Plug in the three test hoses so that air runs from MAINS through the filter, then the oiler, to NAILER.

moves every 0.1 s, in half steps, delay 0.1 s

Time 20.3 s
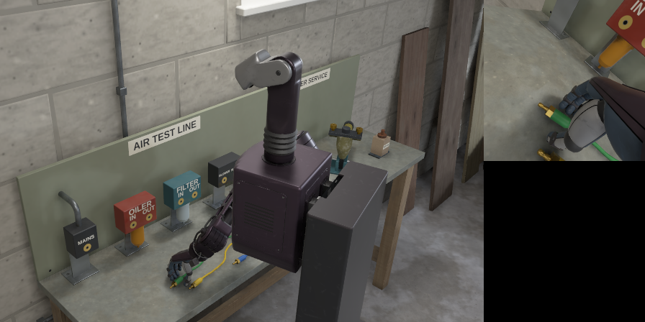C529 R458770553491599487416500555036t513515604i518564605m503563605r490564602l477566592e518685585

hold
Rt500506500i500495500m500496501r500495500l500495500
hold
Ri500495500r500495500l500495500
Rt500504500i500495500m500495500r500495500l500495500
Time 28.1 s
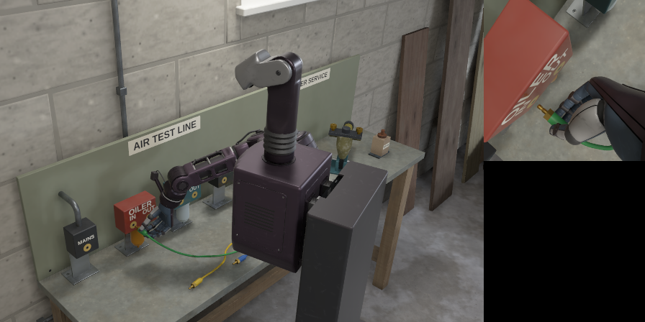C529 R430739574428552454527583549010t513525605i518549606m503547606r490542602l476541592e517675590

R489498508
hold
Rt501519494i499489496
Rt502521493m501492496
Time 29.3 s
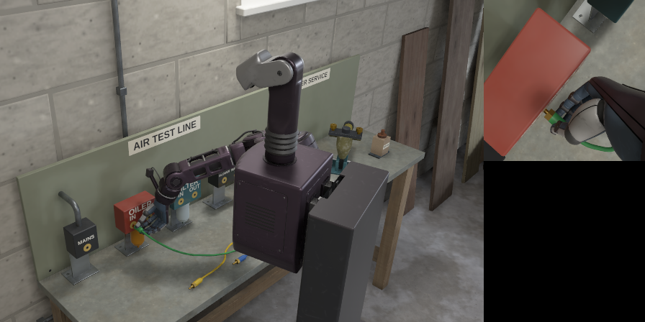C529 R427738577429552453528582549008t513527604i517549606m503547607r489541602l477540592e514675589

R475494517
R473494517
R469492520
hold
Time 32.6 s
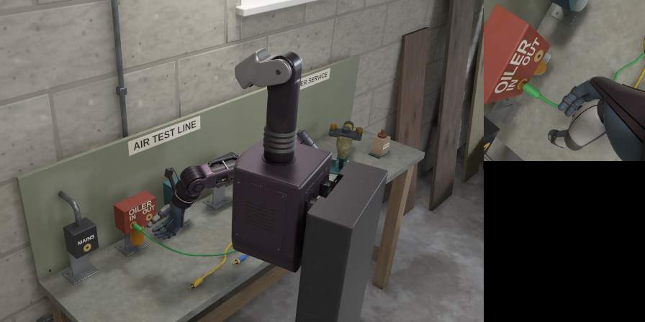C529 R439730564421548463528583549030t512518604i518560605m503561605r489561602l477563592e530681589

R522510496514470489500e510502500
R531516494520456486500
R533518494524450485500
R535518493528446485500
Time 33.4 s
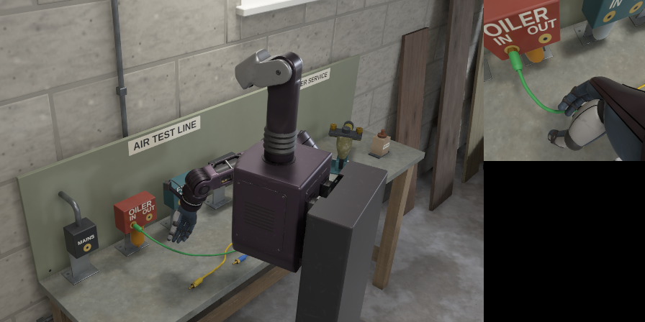C529 R454738562464577447495555583030t512518604i518560605m503561605r489561602l477563592e531677591

R539522489533446494500
R541522488534448496500
R541520488535448500500
R543522488535448502500
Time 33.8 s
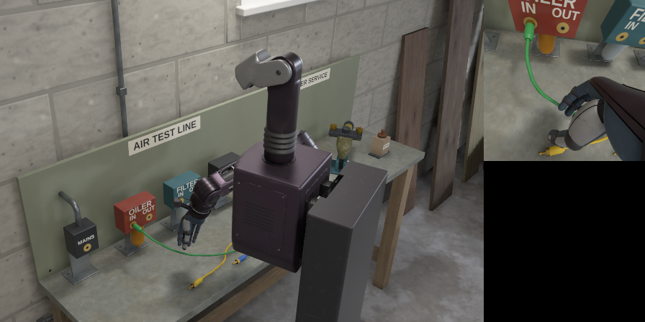C529 R463743561485590458464534587030t512518604i518560605m503561605r489561602l477563592e534677591

R544524486535448504500
R544524486534450508500
R545524488532450510500
R539520489529456513500
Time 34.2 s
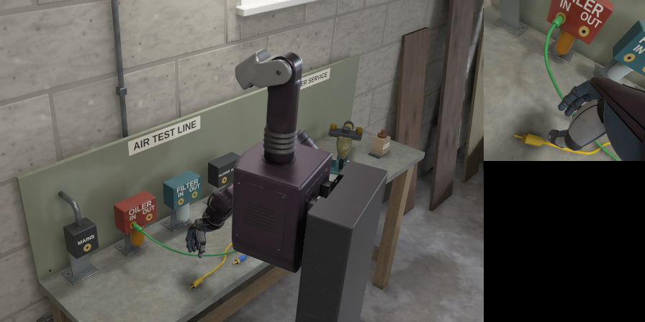C529 R472748559493597478433512573030t512518604i518560605m503561605r489561602l477563592e541677590

R533516490525464512500
R519508492514480508500
hold
hold
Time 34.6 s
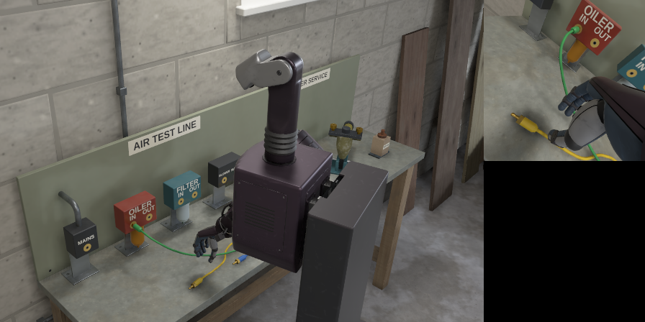C529 R477751558490599488421500561030t512518604i518560605m503561605r489561602l477563592e545678590

hold
hold
hold
R496500501
hold
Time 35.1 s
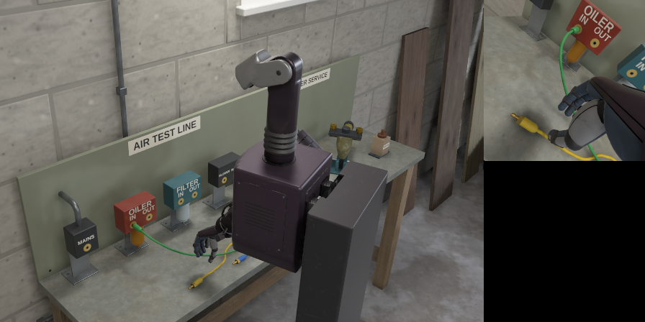C529 R477751558490599487421500561030t512518604i518560605m503561605r489561602l477563592e545678590

hold
hold
R492522487t500501500r500498500l500498500
R483546477500498500500t501506499i500498500m500499500
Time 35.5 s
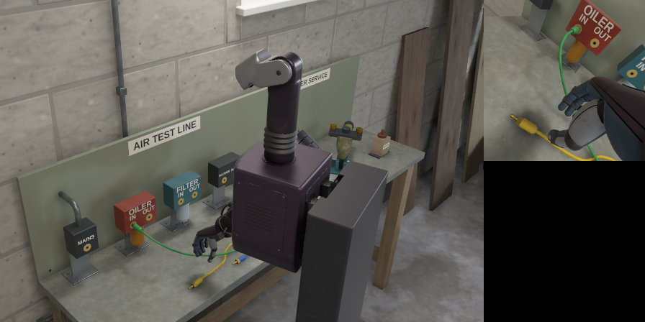C529 R476751558490599487421500561030t512518604i518560605m503561605r489561602l477563592e544679589

R480560471t500501500i500501500m500501500
R481562473502498498500t500506499i500497500m500498500
R486556480t500498500i500501500m500501500
R494546489t500505499i500497499m500498499e483522485
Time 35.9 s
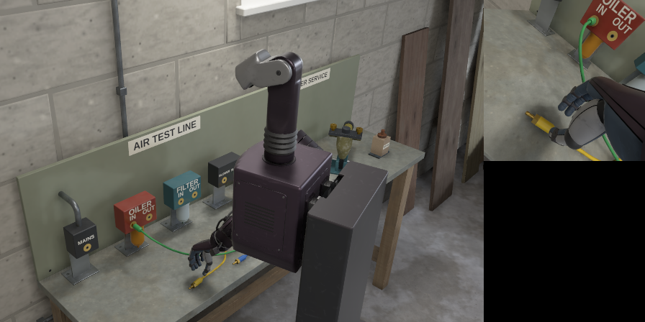C529 R472763553491599488420500560025t513522604i518559605m503560605r489559602l476561592e539689584

R499532496t500497501i500500501m500499500
R500524498t500498501i500500501
R500514500
R500504498
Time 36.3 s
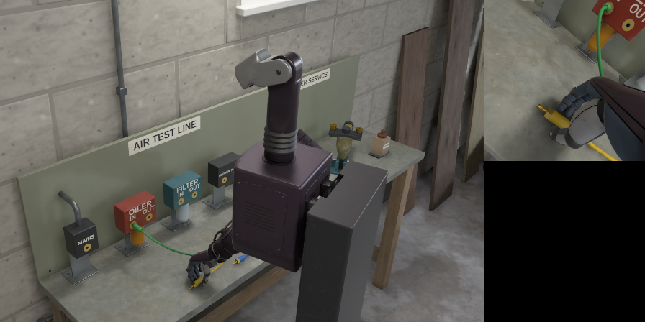C529 R472770553491599488420500560025t513521604i518559606m503558604r489559602l476561592e537691582

hold
Rt500505500i500493499m500497501r500495500l500495500
hold
Rt500505500i500493500r500495500l500495500
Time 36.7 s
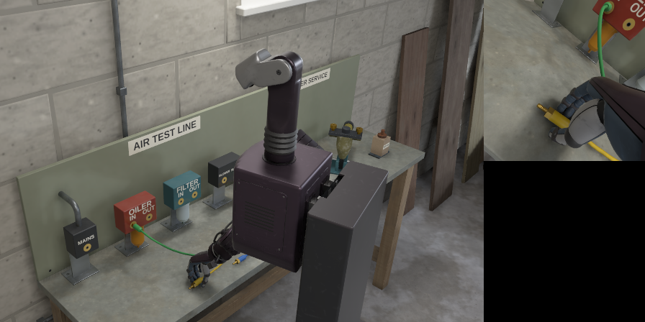C529 R472770553491599488420500560020t513523605i518554605m503557605r489555602l476557592e537691582

Rt500504500i500495500m500496501r500495500l501495500
Rt500504500i500495500m500496500r500495500l501494500
Rt500500499i500499500m500496501r500495500l500495500
Rt500500499m500495500r500495500l500495500
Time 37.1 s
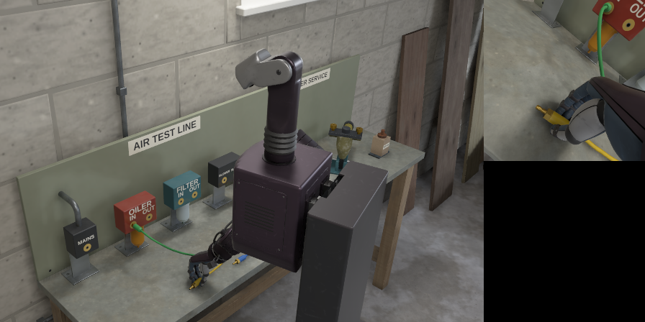C529 R472770553490599488420499560015t513525605i518551606m504553605r489549602l477550592e537691582

Ri500500499r500495500l500495500
Rm500495500r500495500l500495500
Rt500500501m500496500r500495500l500494500
Rm500496500r500495500l500494500
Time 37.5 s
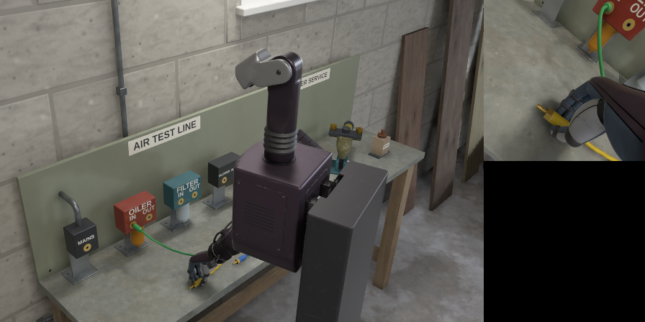C529 R472770553491599488420500560014t513523604i518551605m504549605r489544602l476545592e537691582

Rt500507499i499497500m500499500r500501500l500502500
Rt501516495i499493498m500498499r500501500l501503500
Rt501521493i499489497m500496499
hold
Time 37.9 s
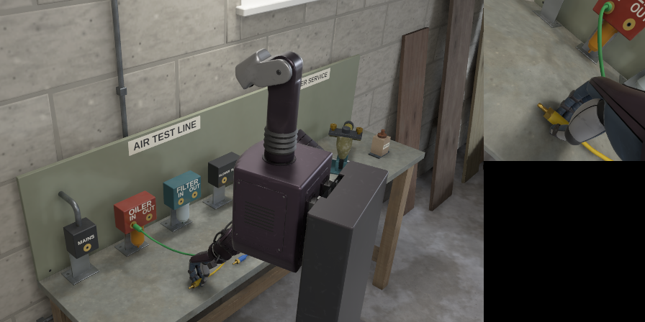C529 R472770552491599488420500560011t513526604i517550605m503549605r489544602l477546592e537691582

hold
Rt501519493m500495498r500499500l500499500
Ri500489496
hold
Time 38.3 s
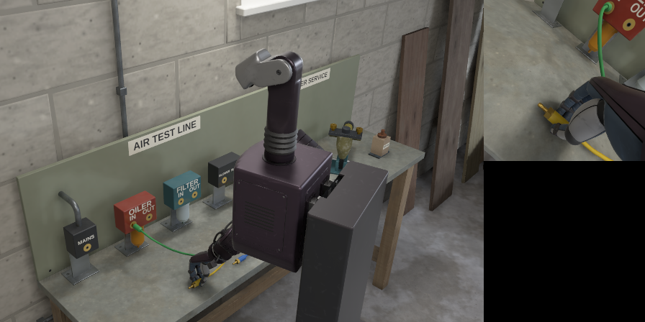C529 R472770552491599488420500560010t513526604i517550606m503549605r489544603l477545592e537691582

hold
R502480498
R500452500498502498500
R491416508493512495500t501517495i499490497m501495499
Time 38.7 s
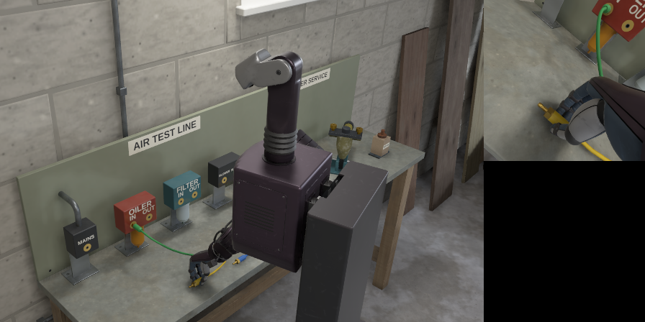C529 R472765553491599487420501561010t513526604i518550606m503549605r489544603l477545592e538689584

R482396513488524490500t501514496i499492497e494450534
R475390521481536485500t501515495i499491497l500499500e482446534
R471394528474546482500t501518494i500489496m500494497r500497499
R471414530470550483500t501519493i500488496m500493497
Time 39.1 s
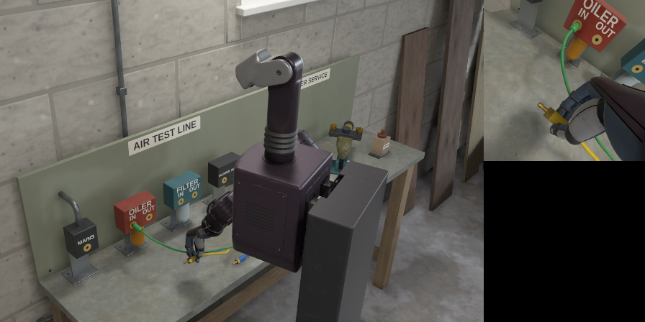C529 R468744557496597476438516577011t513526605i517550606m504549606r489544603l477544592e535679590

R471432528469550485500t501520493e477460518
R471452530468552490500r501498499e473452519
R471468530468552492500e475448519
R471480530466552494500e482458513
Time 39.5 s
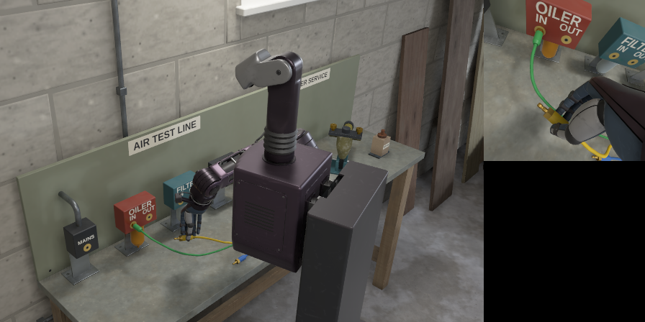C529 R462733562491590457471539587010t513526605i518550606m504549606r489544603l477544592e530669594

R473488529467552498500e495478507
R475496529467552500500t501515495i499491497m500495498e505494503
R477500529468552502500t501516495e508502501
R476504527469552506500t501515495
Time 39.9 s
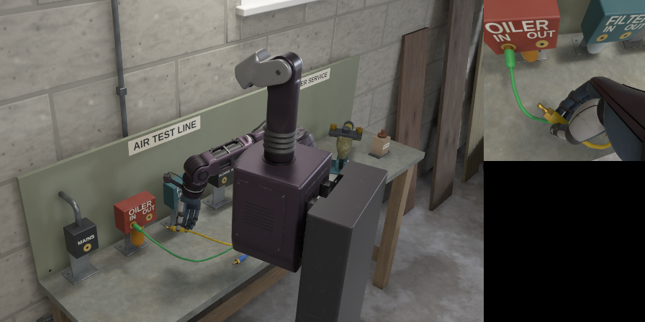C529 R456731569472577443503560580011t513526605i518550606m503549606r489544603l477544592e530667595

R476508525469552510500t501517495i499490497m500494498
R476516525470552512500t501515495i499491497m500495498
R478522524472552513500t501516495i499490497m500494498
R481534520476546513500r500497499l500499500
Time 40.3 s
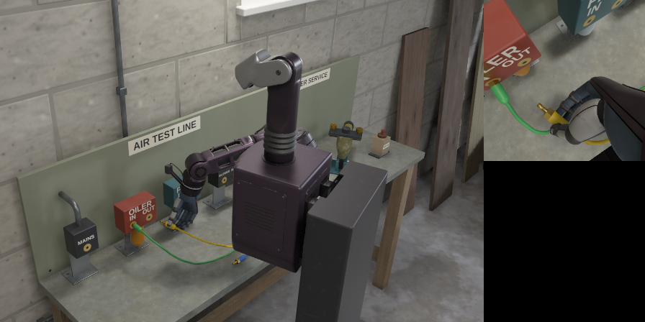C529 R450734574445561443524577559011t513526605i517550606m503549606r489544603l477544592e533670594

R484542515482538511500
R491530508489522508500t501517495
Rt501519494i500489496m501494497
R500500498500502500500t501517495
